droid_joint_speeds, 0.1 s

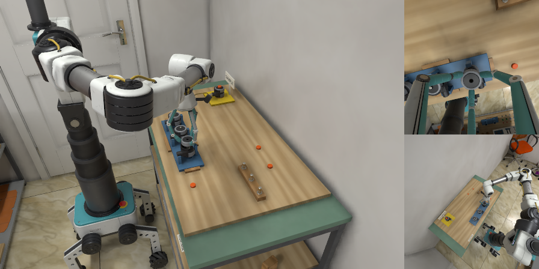R joints 96 67 -103 119 -94 81 7, 403 -253 116, 0 0 -100, -70 -71 0, 44, tips 0 -29 198, 24 14 199, -25 14 199. Torso joints 335. Base. Camera 211 -1129 782, 22 78 -59, 96 -30 -3

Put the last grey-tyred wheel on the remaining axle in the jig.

[-0.04, 0.00, -0.01, -0.01, -0.03, -0.04, -0.01, 0.83, 0.000, 0.000, 0.000, 0.000, 0.000, 0.000, 0.000, 0.000, 0.000, 0.000, 0.000, 0.000, 0.00]
